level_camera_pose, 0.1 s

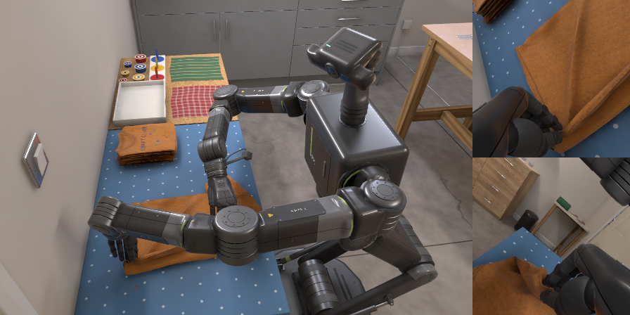R -2 845 669, 8 94 -34, 23 -35 -91, 0, tips 16 40 124, 22 52 126, 5 49 125, -12 47 122, -28 49 110. L -269 869 570, 6 94 -32, 18 -33 -93, 0, tips 16 -42 125, 22 -54 127, 3 -49 125, -12 -47 122, -28 -49 109. Base. Camera 1714, 1 66 75, 100 -2 0
R500711417508594466523465409000t500500500i500500500m500500500r500500500l500500500 L433717392506594468518467407000t500500500i500500500m500500500r500500500l500500500 B500500500

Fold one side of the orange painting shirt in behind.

R499715421511592463526461412000t503534482i497478490m499491494r500501500 L432719394508593464517463409000t503466482i496522490m501508496r500499500
